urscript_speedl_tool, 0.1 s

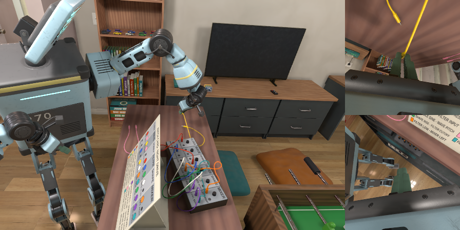R -376 596 609, 33 85 41, 77 0 -63, 0. L 99 659 1033, -30 82 48, -84 1 -54, 8. Base. Camera 781, 4 55 83, 100 -7 0

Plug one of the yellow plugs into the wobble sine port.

speedl(in_tool([0.000, 0.000, 0.000, 0.00, 0.00, 0.00]), a=5) # right
rq_move(254) # right
speedl(in_tool([-0.127, 0.071, -0.174, 0.20, 0.31, 0.32]), a=5) # left
rq_move(255) # left
set_base([-0.001, 0.000, 0.01])
